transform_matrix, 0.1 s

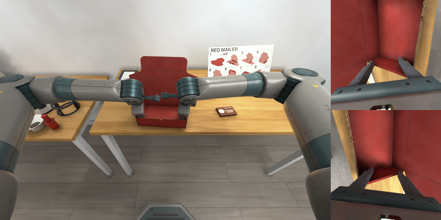R 600 -98 65, 51 -9 -86, 83 -21 51, 90. L 617 125 62, 55 4 -83, -83 -7 -55, 92. Base. Head 0 46. Camera 130 0 543, 69 0 -72, 0 -100 0
right matrix: 0.224 0.832 0.507 0.600 0.974 -0.207 -0.091 -0.098 0.030 0.514 -0.857 0.065; gripper: 0.090
left matrix: 0.079 -0.829 0.553 0.617 -0.997 -0.071 0.037 0.125 0.008 -0.554 -0.832 0.062; gripper: 0.092
base: 0.000 0.000 0.000
head: 0.000 0.805

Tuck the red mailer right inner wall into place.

right matrix: 0.221 0.844 0.488 0.601 0.975 -0.192 -0.110 -0.101 0.001 0.500 -0.866 0.044
left matrix: 0.102 -0.861 0.498 0.616 -0.995 -0.088 0.052 0.129 -0.001 -0.500 -0.866 0.048; gripper: 0.090
head: -0.001 0.804
